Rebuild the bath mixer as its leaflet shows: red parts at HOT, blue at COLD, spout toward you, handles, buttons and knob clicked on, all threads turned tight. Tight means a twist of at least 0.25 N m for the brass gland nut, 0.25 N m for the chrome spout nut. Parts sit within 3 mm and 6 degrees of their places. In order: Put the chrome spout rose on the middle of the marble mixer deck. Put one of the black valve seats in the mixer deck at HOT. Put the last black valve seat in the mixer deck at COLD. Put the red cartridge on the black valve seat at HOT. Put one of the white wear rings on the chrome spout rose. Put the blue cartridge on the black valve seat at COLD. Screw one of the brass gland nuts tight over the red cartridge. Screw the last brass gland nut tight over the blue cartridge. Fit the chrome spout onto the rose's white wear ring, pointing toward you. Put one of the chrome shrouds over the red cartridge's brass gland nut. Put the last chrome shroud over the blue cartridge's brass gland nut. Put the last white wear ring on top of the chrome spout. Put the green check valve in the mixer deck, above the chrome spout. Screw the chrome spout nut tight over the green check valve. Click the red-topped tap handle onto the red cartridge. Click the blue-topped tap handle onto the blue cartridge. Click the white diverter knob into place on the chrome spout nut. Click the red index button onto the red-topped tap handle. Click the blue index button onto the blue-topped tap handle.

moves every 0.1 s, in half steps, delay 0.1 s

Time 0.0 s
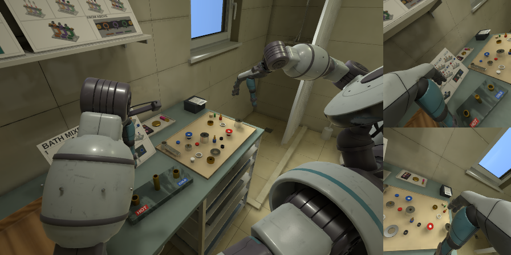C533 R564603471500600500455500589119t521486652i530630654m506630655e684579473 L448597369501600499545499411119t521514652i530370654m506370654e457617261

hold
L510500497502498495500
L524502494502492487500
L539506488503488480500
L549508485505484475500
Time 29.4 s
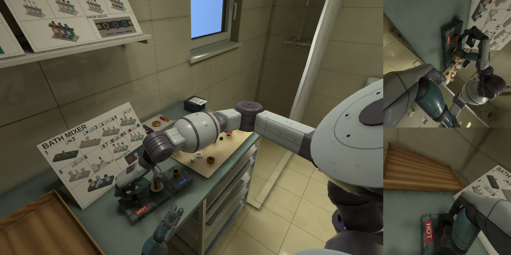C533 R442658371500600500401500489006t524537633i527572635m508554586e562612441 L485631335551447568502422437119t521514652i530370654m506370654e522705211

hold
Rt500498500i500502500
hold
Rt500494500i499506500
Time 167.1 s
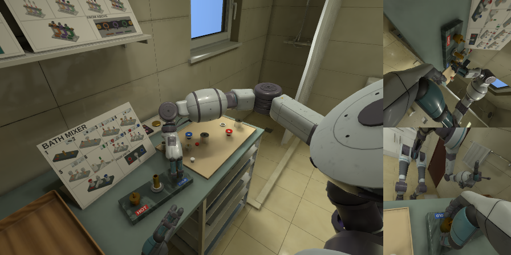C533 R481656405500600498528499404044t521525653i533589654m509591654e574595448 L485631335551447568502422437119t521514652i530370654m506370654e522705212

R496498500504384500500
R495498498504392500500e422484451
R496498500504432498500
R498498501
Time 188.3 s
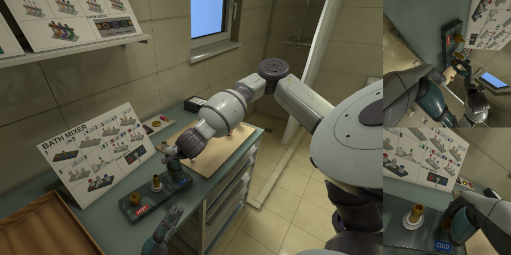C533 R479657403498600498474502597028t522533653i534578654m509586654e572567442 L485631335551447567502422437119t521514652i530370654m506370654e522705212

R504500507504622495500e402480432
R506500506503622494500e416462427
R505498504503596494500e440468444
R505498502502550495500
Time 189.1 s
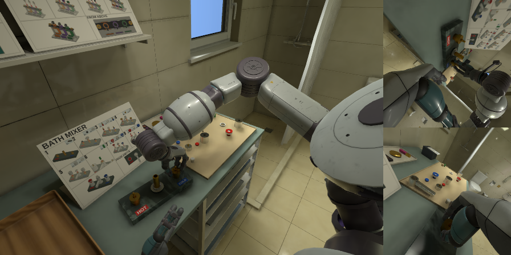C533 R479657404499600500566501575028t521533653i534577655m509586654e555563429 L485631335551447568502422437119t521514652i530370654m506370654e522705212

R504500500501494497500t500500499i500500499m500499500
R504500500499488498500t500499499m500500499
R504498498499484498500t500499500i499501500m500501500
R504498498500472500500i499501500
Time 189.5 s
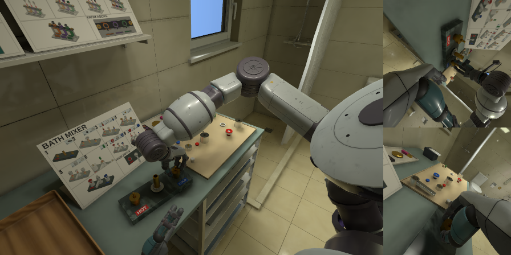C533 R479657404500600500563500578031t522531653i534578654m509586654e556562429 L485631335551447568502422437119t521514652i530370654m506370654e522705212

R502500499500452500500t499500500i499501500m500502500e520482507
R501500497500424500500t499496500i500505500m500505500
R503498496500400500500t499495500i500510500e559472530
R503500496500386500500t499495500i500512500m500503501e580476543
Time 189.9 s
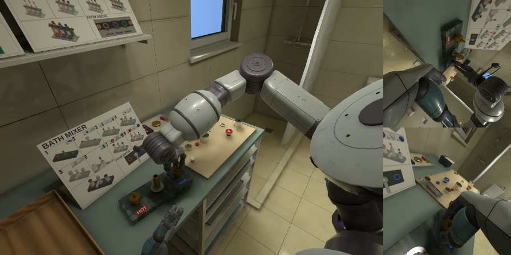C533 R479657404500600500528500596037t522528653i534582654m509590654e562558433 L485631335551447568502422437119t521514652i530370654m506370654e522705212

R504498498501380502500t500499500i500507500m500500501e594482549
R505500497499378503500i500501500e611498559
R505498497498378501500e622508562
R504498500498384501500m500499500e619516557
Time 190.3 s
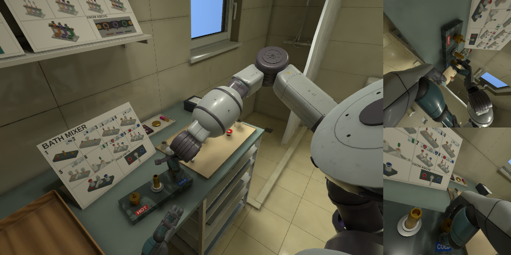C533 R480657403501600500448500585045t521526653i534591655m509591655e582557442 L485631335551447568502422437119t521514652i530370654m506370654e522705212

R505498502497394504500
R504498503497402504500e595518538
R504500503497418504500
R501498502498432501500e539486504
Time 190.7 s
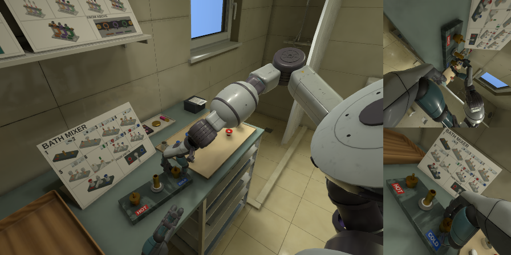C533 R481657403501600501404501529043t521526653i534590654m509590655e599559449 L485631335551447568503422437119t521514652i530370654m506370654e522705212

R501500502498442501500e524480498
R501498502498444501500
R502500504498446501500e520530516
R500498504498446501500e523572531
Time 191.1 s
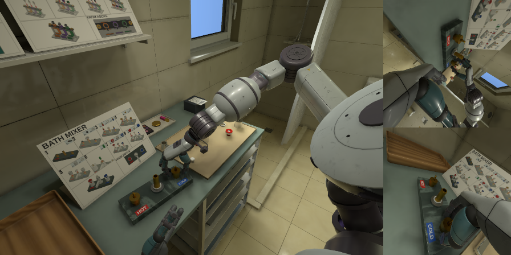C533 R481656403501600501401501489043t521526653i534590654m509590655e603559450 L485631335551447568502422437119t521514652i530370654m506370654e522705212

R500500504498446501500e523606538
R501502502498446501500e514604531
R501502502498446501500 Le497498495
R501500502498438501500
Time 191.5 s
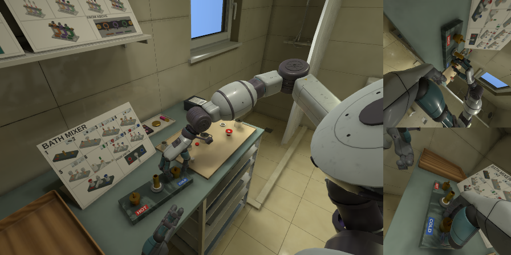C533 R481657403500600500411500454043t521526653i534590654m509590655e606577456 L485631335551447568503422437119t521514652i530370654m506370654e522705212

R499498503500432500500
R501504502499426498500
R499502503499416498500e439552492
R499502503499406498500
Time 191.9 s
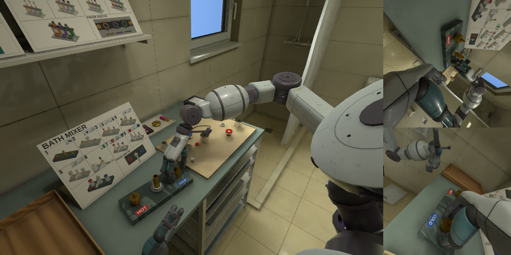C533 R482656404500600500443500418043t521526653i534590654m509590655e599590456 L485631335551447568502422437119t521514652i530370654m506370654e522705212

R496500502499394498500e403530472
R496500502501386497500
R496498502502382499500e380510453
R496502502501384497500e386490448
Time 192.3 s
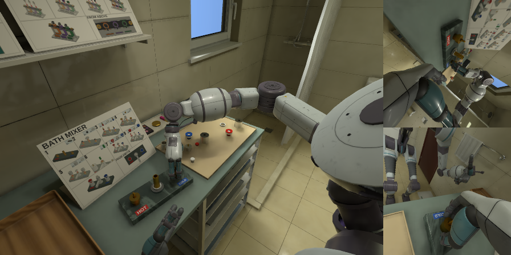C533 R481656405499600499514500401044t521526653i534590654m509591655e579596450 L485631335551447568502422437119t521514652i530370654m506370654e522705212

R496500502504384498500e393474444
R494498501504382498500
R496500497504402498500e428486455
R497500499503446496500
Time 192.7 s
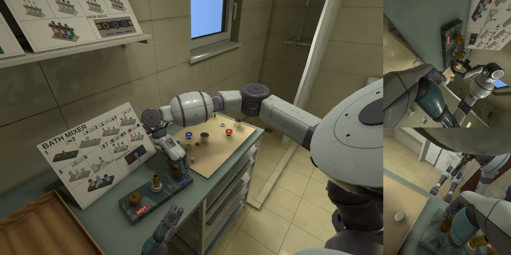C533 R481656405499600498582500442043t521526653i534590654m509590655e561593441 L485631335551447567502422437119t521514652i530370654m506370654e522705212

R498498501505482497500
hold
hold
R500500500t500502500i500497500m500496500e499490498
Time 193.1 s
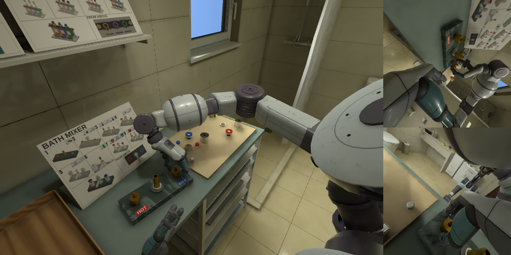C533 R481656405500600500589500454043t521526653i534590654m509590655e559592439 L485631335551447568502422437119t521514652i530370654m506370654e522705212

R500500500500504500500t500504500i500495500m500495500e502482499
R500500500500506500500m500495500e502480499
R501500502500506500500t500503500i500495500m500500499e502480499
R500500500500506500500t500503500i500495500
